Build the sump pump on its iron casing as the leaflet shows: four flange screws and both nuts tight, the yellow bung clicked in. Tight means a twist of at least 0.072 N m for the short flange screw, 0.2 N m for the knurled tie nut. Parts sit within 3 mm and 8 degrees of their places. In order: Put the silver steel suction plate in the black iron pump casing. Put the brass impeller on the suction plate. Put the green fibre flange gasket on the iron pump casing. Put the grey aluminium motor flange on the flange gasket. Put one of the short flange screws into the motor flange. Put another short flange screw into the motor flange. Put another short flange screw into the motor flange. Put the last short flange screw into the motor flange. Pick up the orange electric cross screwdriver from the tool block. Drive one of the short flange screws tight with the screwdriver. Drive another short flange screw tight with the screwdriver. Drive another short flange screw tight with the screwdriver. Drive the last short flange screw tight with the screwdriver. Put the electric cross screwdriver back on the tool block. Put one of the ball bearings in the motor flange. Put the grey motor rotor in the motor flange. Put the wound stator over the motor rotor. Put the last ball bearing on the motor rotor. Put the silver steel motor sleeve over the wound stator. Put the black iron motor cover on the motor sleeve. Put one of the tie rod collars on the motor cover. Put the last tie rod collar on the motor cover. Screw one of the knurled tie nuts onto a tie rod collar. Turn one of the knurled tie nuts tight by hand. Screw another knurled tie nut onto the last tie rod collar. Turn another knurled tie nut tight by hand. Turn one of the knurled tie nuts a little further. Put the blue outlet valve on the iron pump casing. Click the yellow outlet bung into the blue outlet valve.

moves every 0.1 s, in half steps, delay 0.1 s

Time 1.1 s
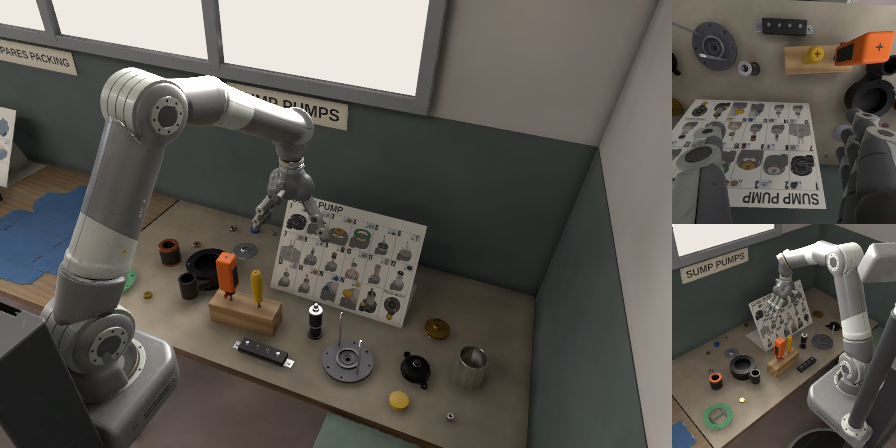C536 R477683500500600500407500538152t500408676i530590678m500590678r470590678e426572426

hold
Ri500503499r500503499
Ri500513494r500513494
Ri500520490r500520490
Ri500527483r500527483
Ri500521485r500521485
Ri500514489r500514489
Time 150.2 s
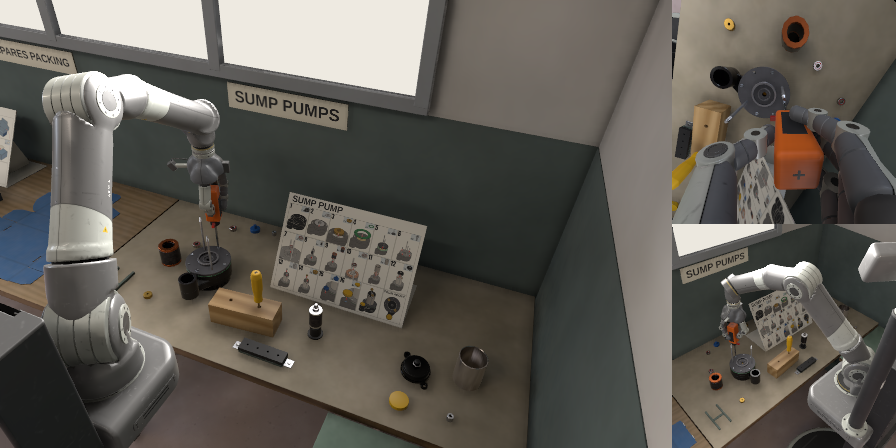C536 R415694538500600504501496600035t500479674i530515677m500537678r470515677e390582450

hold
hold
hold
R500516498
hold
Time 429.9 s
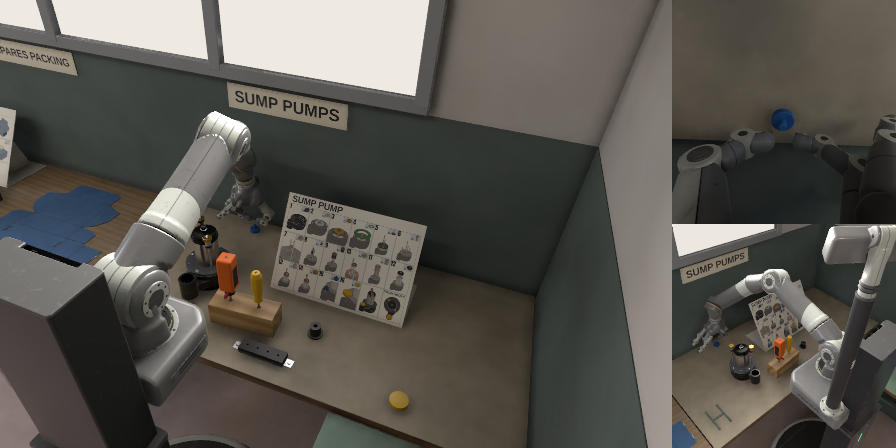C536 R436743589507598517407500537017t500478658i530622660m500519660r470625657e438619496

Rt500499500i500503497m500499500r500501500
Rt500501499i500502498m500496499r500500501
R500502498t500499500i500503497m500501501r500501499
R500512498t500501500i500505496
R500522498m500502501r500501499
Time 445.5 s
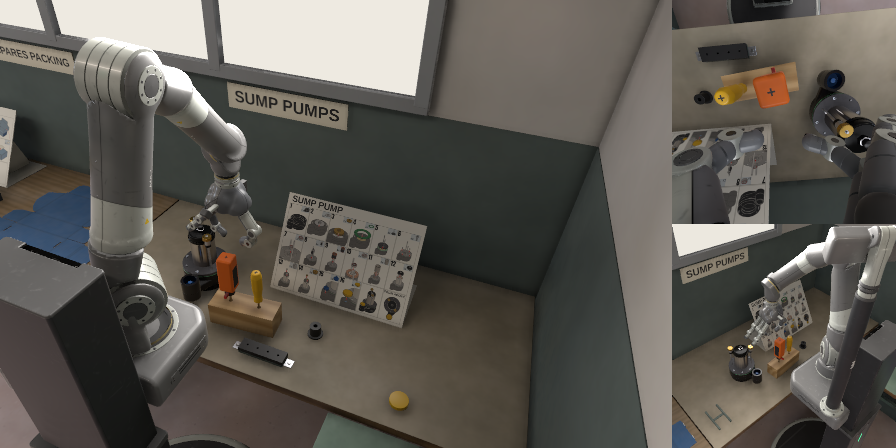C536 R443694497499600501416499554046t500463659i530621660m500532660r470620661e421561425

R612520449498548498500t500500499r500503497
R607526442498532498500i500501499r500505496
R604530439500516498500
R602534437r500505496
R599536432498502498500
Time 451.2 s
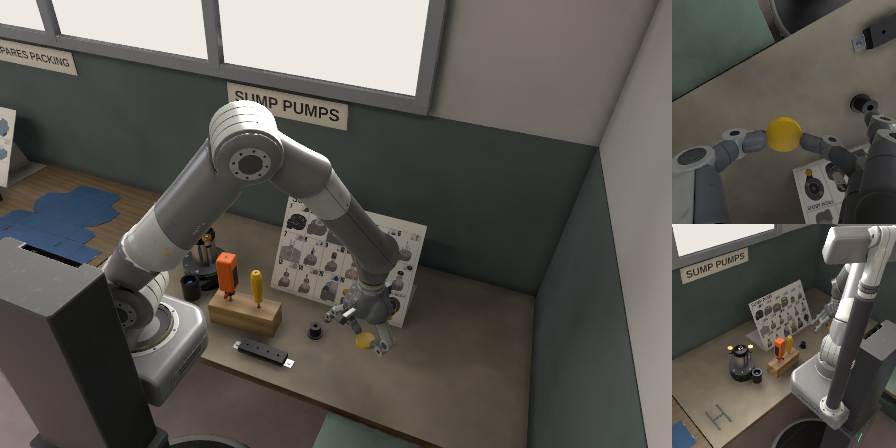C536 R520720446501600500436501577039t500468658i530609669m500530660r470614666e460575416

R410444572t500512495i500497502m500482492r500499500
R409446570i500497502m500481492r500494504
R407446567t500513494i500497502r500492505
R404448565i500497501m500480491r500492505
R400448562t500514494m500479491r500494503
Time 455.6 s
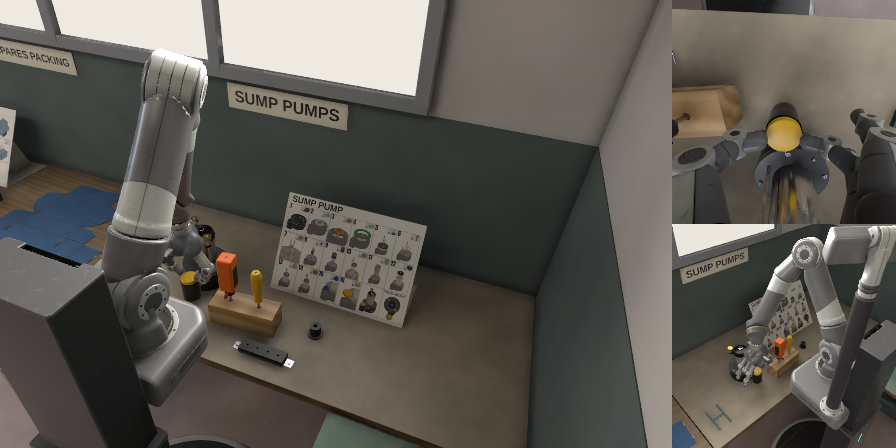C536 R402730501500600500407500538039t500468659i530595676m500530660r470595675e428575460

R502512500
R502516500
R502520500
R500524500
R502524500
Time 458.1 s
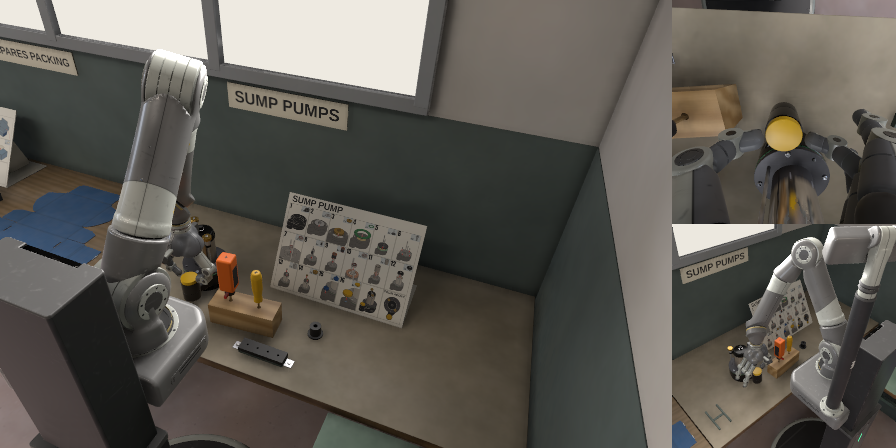C536 R402731501500600500407500538058t500460664i530605671m500541669r470606670e428575461

Ri500517488r500517488
Rt500498502i500513490r500511491
Rr500507494
Rt500501499i500504497r500504497
Ri500502498
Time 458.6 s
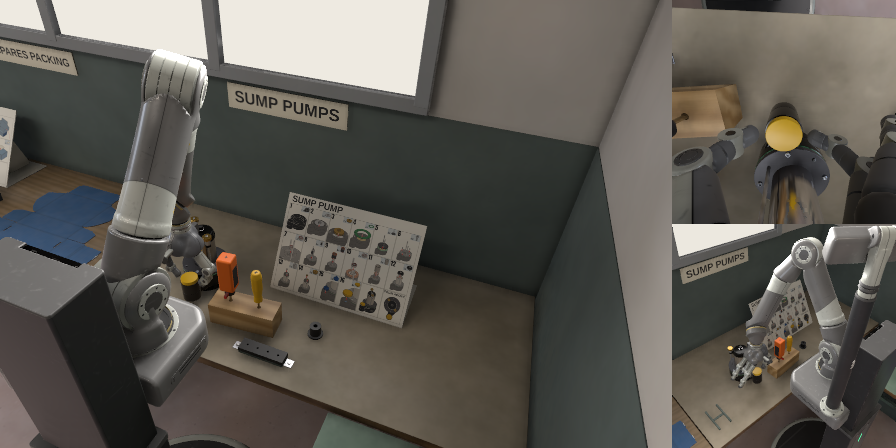C536 R402731501500600500407500538064t500455670i530624658m500542671r470624657e428575461

R500496500
R500478500
R500456498i500505496
R500434498i500505496
R500420500
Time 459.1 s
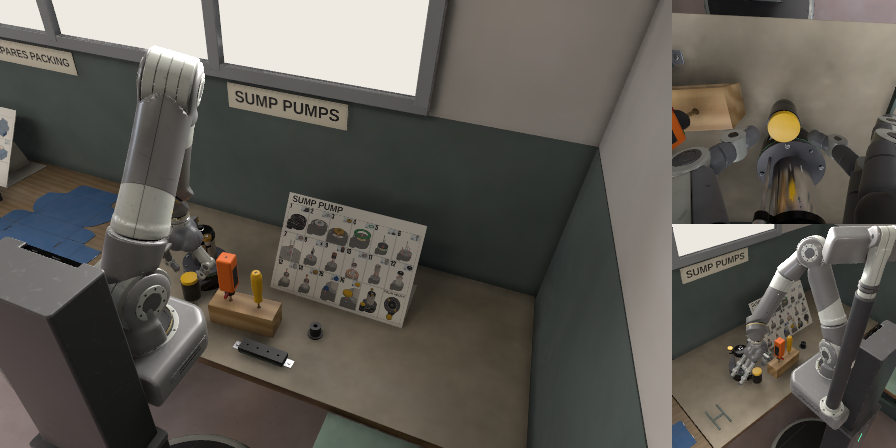C536 R402722501500600501407500538062t500457669i530623659m500542671r470625657e428570452

R500414500
R500414500
R500416500
R500424500498500500500
R500444502
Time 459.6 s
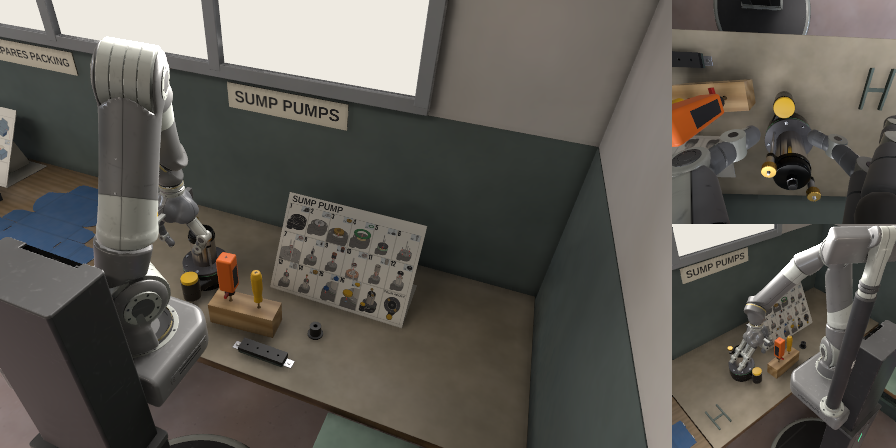C536 R402698501500600501407500538062t500457669i530625657m500542671r470625657e417561430

R500464502
R502482502
hold
R500500500
hold
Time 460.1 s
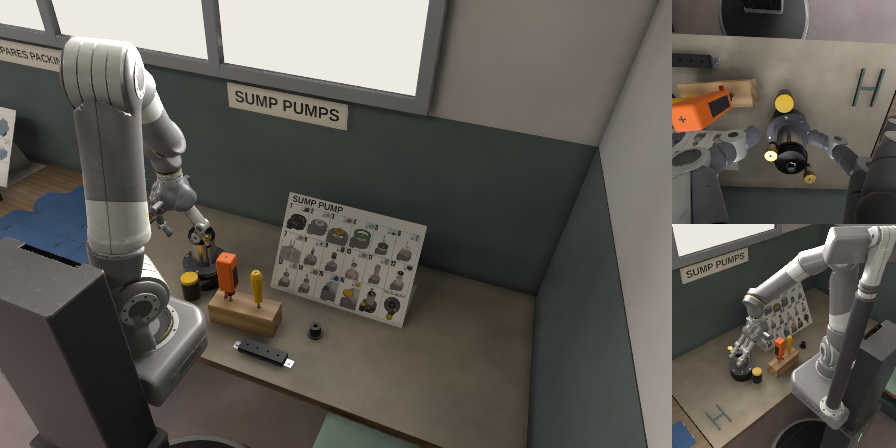C536 R402694501500600500407500538062t500457669i530625657m500542671r470625657e413560426

hold
hold
hold
hold
hold
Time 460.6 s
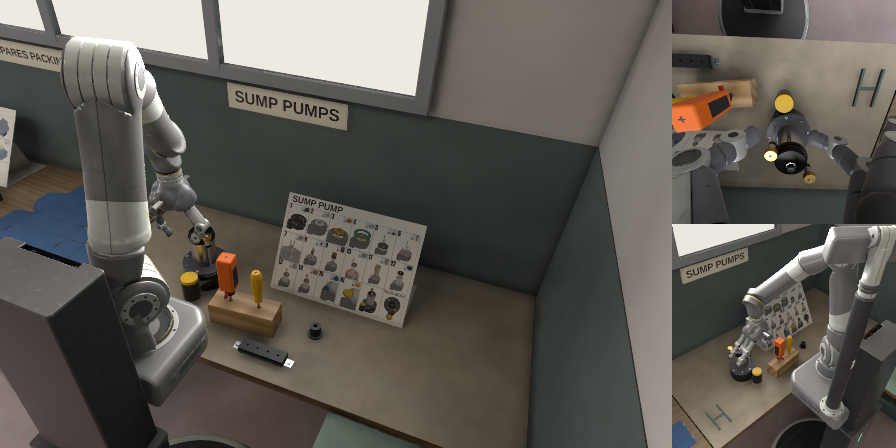C536 R402694501500600500407500538062t500457669i530625657m500542671r470625657e413560426

hold
hold
hold
hold
hold
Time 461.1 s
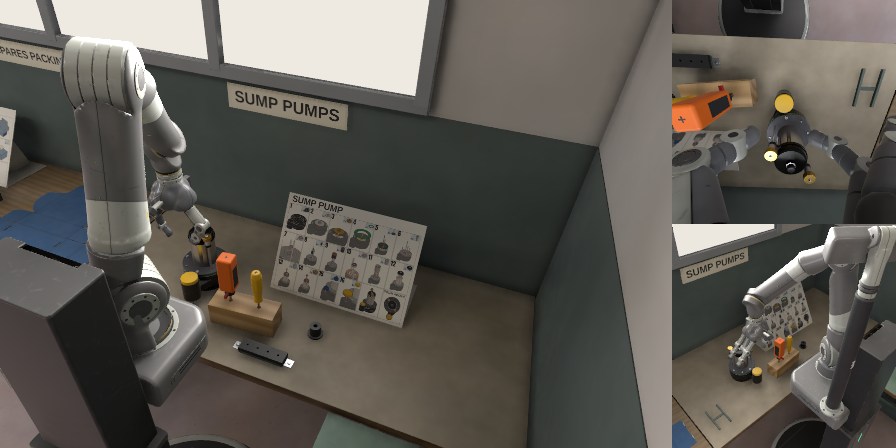C536 R402694501500600500407500538062t500457669i530625657m500542671r470625657e413560426

done
